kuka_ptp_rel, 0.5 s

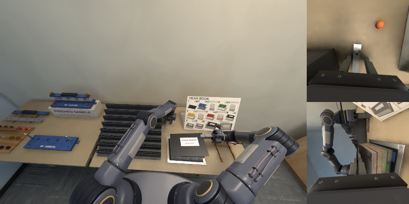R joints 49 62 2 71 36 97 120, 420 -325 904, 1 99 -15, 0 -15 -99, 3. L joints -25 95 0 29 -20 66 23, 604 -105 797, 0 0 -100, -20 -98 0, 42. Torso joints 577. Base. Camera 56 2 1594, 71 4 -70, 5 -100 0

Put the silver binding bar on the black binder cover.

R: PTP_REL {A1 -0.15, A2 0.16, A3 -0.23, A4 -0.16, A5 -0.25, A6 -0.46, A7 -0.25}
R: GRIP(40.4)
L: PTP_REL {A1 0.08, A2 0.44, A3 -0.05, A4 -0.35, A5 0.01, A6 0.01, A7 -0.03}
L: GRIP(1.6)
